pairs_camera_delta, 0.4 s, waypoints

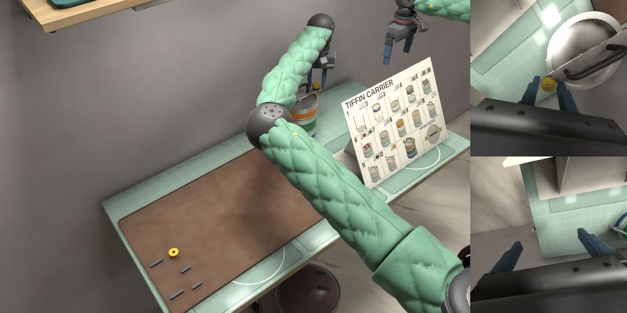R 580 -365 1391, 8 74 67, -78 46 -42, 110. L 289 -260 1381, 8 74 67, -97 -9 21, 35. Base. Camera 946, -8 -74 -67

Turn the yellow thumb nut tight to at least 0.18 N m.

R: position x=+0 y=+0 z=+0 | L: position x=+0 y=+0 z=+0 rotation rx=-0.7 ry=-5.2 rz=-4.7 grip=-1
